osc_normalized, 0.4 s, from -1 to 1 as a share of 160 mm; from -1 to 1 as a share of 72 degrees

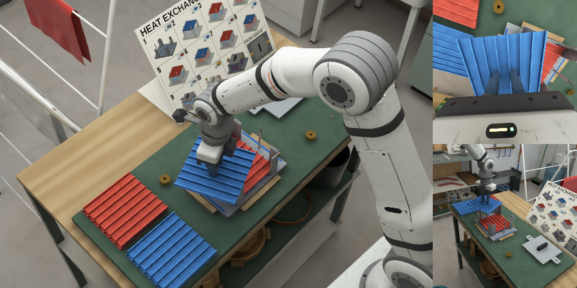R 537 83 1000, 0 1 -100, 47 -88 0, 23. Base. Camera -12 539 2047, 46 -38 -80, -65 -76 -1

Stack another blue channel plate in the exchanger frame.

[0.104, -0.337, -0.001, -0.002, -0.003, -0.227, 0.76, 0.000, 0.000, 0.000]
